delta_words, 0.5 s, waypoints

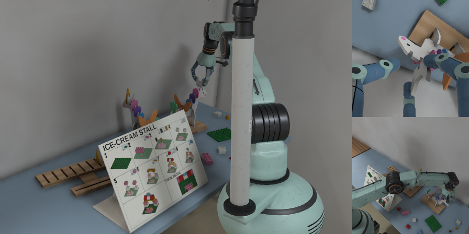R 167 656 1837, -10 99 14, -73 3 -68, 40, tips 0 -25 145, 27 14 146, -26 13 146. Base. Camera 900, 3 42 91, 100 -6 0

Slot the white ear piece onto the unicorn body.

R down 9 tipnear 1 tipright 3 close 15t500500500i494499498m506499499
